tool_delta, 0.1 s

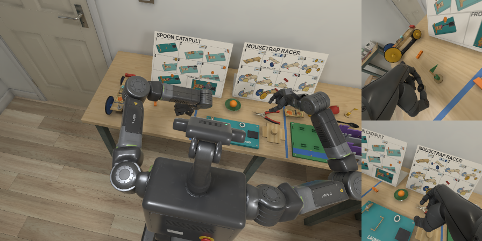R 425 815 633, -40 91 8, 19 0 98, 19, tips 15 23 124, 15 71 126, 6 43 74, -10 41 66, -22 40 59. L 35 979 700, 0 100 0, 90 0 -44, 8, tips 18 -30 107, 19 -62 109, 7 -43 66, -9 -40 59, -21 -40 54. Base. Camera 1023, 2 83 56, 100 -2 0

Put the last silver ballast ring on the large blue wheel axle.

R500500500500500500499t500500500i500500500m500500499r500500500l500500499 L500500481500500500492t500495497i501509496m500500498r500500499l500500499 B500500500
